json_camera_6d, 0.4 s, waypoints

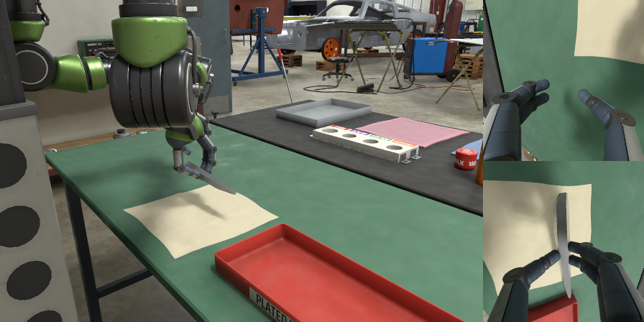R -98 23 943, 27 81 52, 72 -53 44, 9, tips 0 -13 143, 12 14 146, -12 13 145. L -130 -50 1112, 37 74 56, -71 61 -35, 43, tips 0 31 146, 12 -29 146, -12 -29 146. Base. Camera 450, -2 -94 -35
{"right": {"position": [-0.098, 0.023, 0.943], "rotation": [-0.633, -0.257, 0.731, 0.725, -0.529, 0.442], "gripper": 0.009, "thumb": [0.000, -0.013, 0.143], "index": [0.012, 0.014, 0.146], "middle": [-0.012, 0.013, 0.145]}, "left": {"position": [-0.130, -0.050, 1.112], "rotation": [0.601, 0.267, -0.753, -0.708, 0.615, -0.347], "gripper": 0.043, "thumb": [0.000, 0.031, 0.146], "index": [0.012, -0.029, 0.146], "middle": [-0.012, -0.029, 0.146]}, "base": [0.000, 0.000, 0.000]}

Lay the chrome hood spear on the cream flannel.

{"right": {"position": [-0.100, 0.042, 0.943], "rotation": [-0.650, -0.251, 0.717, 0.738, -0.434, 0.517], "gripper": 0.000, "thumb": [0.000, 0.007, 0.133], "index": [0.012, -0.007, 0.135], "middle": [-0.012, -0.004, 0.138]}, "left": {"position": [-0.128, -0.029, 1.119], "rotation": [0.601, 0.266, -0.754, -0.737, 0.549, -0.394], "gripper": 0.043, "thumb": [0.000, 0.031, 0.145], "index": [0.012, -0.029, 0.147], "middle": [-0.012, -0.029, 0.147]}, "base": [0.000, 0.000, 0.000]}
